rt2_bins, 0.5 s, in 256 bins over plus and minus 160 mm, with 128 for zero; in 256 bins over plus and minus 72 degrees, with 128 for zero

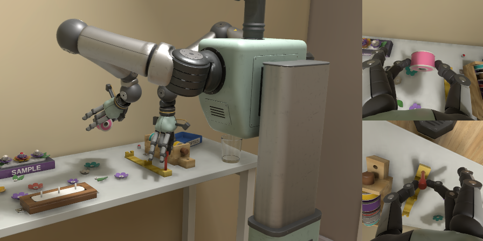R 429 29 94, 2 -2 -100, -42 91 -2, 12, tips 0 -16 145, 23 78 145, 0 14 146, -23 78 145. L 644 169 193, 80 0 -60, 0 -100 1, 49, tips 0 35 145, 23 -78 145, 0 -32 146, -23 -78 145. Base. Camera -819 980 585, 75 -62 -23, -63 -78 3

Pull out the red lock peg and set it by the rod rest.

0 128 128 127 128 128 128 224 128 117 132 128 128 128 128 145 135 128 128 128 128 128 128 128 128 128 184 128 128 128 128 128 128 128 128 128 128 128 128 128 128 128
